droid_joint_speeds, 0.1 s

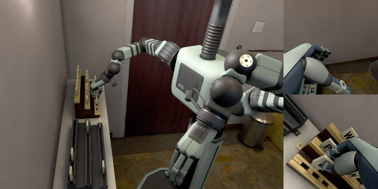R joints 130 108 40 124 51 37 -65, 380 -437 121, 3 0 -100, 93 -36 3, 3, tips 12 30 104, 21 45 106, 6 47 105, -9 36 46. L joints 164 54 46 111 79 -9 -27, 460 341 434, 0 0 -100, -96 -29 0, 81, tips 13 10 103, 18 -89 104, 3 -89 105, -11 -90 102. Torso joints 802. Base. Camera 768 573 862, -48 -68 -55, -85 52 10

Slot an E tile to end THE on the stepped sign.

[-0.20, 0.46, 0.35, -0.46, -0.20, -0.44, -0.88, 1.00, 0.000, 0.000, 0.000, 0.000, 0.000, 0.000, 0.000, 0.000, 0.000, 0.000, 0.000, 0.000, 0.00, 0.00, 0.00, 0.00, 0.00, 0.00, 0.00, 0.00, 0.000, 0.000, 0.000, 0.000, 0.000, 0.000, 0.000, 0.000, 0.000, 0.000, 0.000, 0.000, 0.000, 0.000, 0.000, 0.00]
